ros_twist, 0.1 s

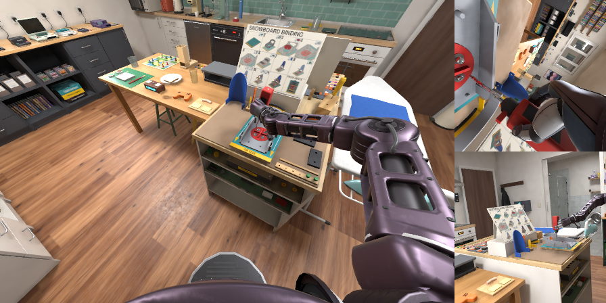R 717 -153 180, 84 -46 -29, 47 88 -3, 36, tips 18 13 105, 19 62 105, 5 60 105, -8 36 47, -18 35 43. Base. Head 0 50. Camera 129 -2 577, 64 0 -77, 0 -100 0

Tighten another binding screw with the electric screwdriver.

twist: {linear: {x: -0.007, y: -0.002, z: -0.004}, angular: {x: 0.00, y: 0.00, z: 0.00}}
gripper: {position: 0.021}
thumb: {thumb_x: 0.000, thumb_y: 0.000, thumb_z: 0.000}
index: {index_x: 0.000, index_y: 0.000, index_z: 0.000}
middle: {middle_x: 0.000, middle_y: 0.000, middle_z: 0.000}
ring: {ring_x: 0.000, ring_y: 0.000, ring_z: 0.000}
little: {little_x: 0.000, little_y: 0.000, little_z: 0.000}
cmd_vel: {linear: {x: 0.000, y: 0.000}, angular: {z: 0.00}}
head: {pan: 0.00, tilt: 0.00}
